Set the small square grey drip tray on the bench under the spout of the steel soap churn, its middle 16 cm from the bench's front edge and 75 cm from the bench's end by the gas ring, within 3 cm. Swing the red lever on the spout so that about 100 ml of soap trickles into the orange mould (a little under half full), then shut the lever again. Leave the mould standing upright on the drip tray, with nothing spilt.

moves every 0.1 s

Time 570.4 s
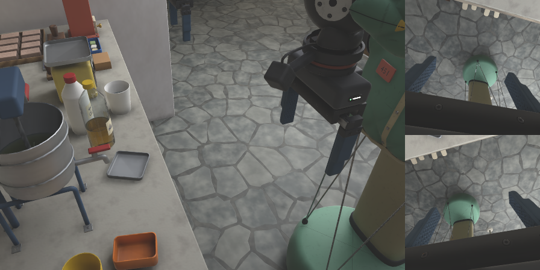C540 R484599479500600501465499594110e552518583 L539585343500600500465500594110e646551277

R501499501 L501499501500500500496
L497504505500501501500
L489511511500502502490
L481520519499503504500
L473528525499504505494
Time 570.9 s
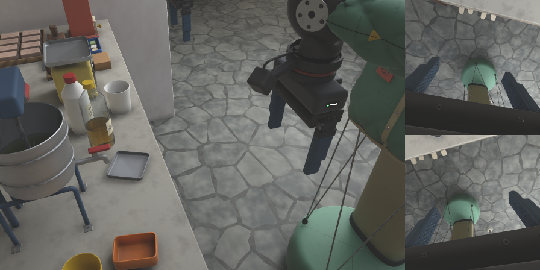C540 R484599479500600501465499594110e552518583 L534590347497600500468500595100e641551278

L470532529499505506500e465503509
L468534530500505506494e463503511
L469533530500505507500e462506512
L468534531500506507493e460509513
R502498500 L468534531499506507500e459510514
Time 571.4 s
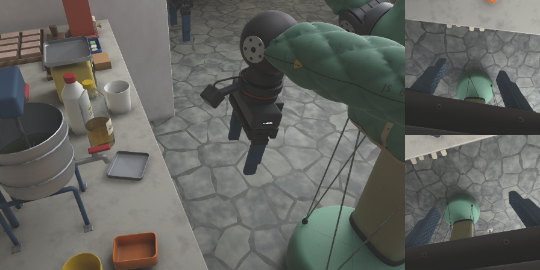C540 R483599479500600501465499594110e552518583 L517608362487599499477498597081e624553283

L468534530499505507494e459511515
L468534530500505507500e460512516
L468534530500506507494
L469533529499506507500
L469533529499505507493
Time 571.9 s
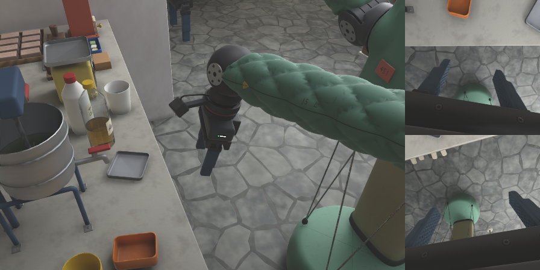C540 R483599479500600501465499594110e552518583 L498629379475597499488498599062e604558291

L468533530500505507500e461516521
R502498499 L468532529500505507494e462517522
L468533530500506507500e462519523
L468534530500506507494
L468533530499505507500
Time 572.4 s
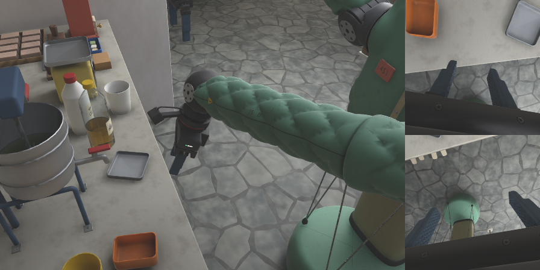C540 R483599479500600501465499594110e552518583 L480647395465594502498497600050e586566302

L468534530499505507493
L468533530500506507500e466524527
L468532529500505507495
L469531528499505507500
L470532527499505507497
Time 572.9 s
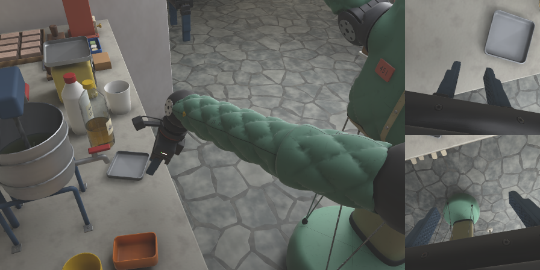C540 R483599479500600501465499594110e552518583 L463666411455589504508499600035e569577316

L475525523500504506500e476523526
L482518517500503505500
L490509510
L496503503
hold
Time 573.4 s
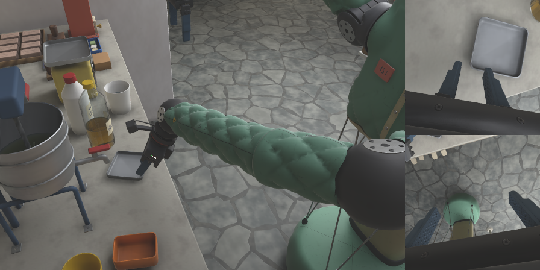C540 R483599479500600501465499594110e552518583 L456673417450587506512500599035e562584323

hold
hold
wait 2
L503497498
hold
hold
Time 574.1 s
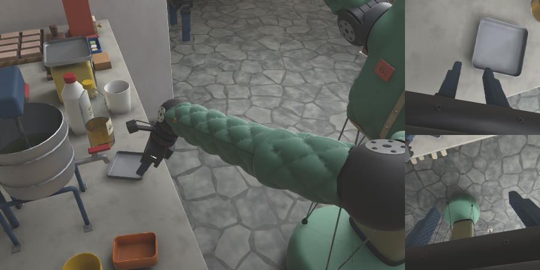C540 R483599479500600501465499594110e552518583 L456673417450587506511500599035e562584323

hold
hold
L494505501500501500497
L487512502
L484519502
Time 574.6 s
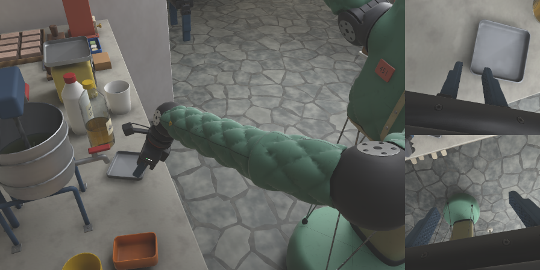C540 R483599479500600501465499594110e552518583 L452676418451587506512500599032e561586325

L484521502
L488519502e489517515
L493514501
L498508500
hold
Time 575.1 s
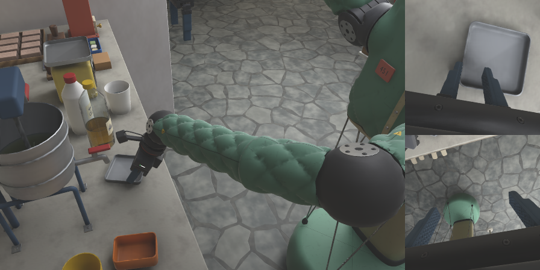C540 R484599479500600500465499594110e552518583 L448682418450586505512501599032e557591329

L500508499
hold
L500506499
L499498498
L499492496
